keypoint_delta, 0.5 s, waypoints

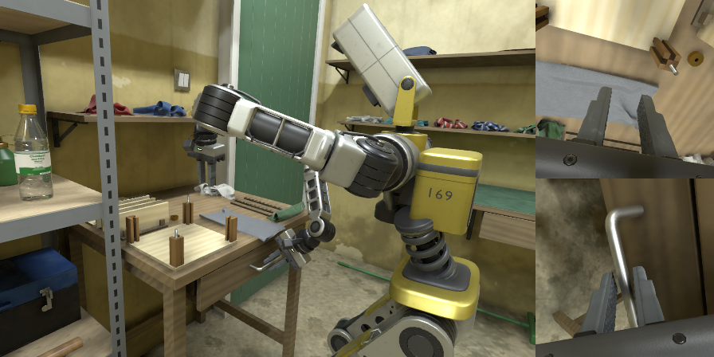R 35 469 869, -67 70 27, -57 -71 42, 18. L -175 220 906, 1 99 16, -83 -9 55, 28. Base. Camera 1182, 1 22 98, 100 -6 0

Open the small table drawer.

R500500500494492505507508496 L501500500498499500498500501 B501500499
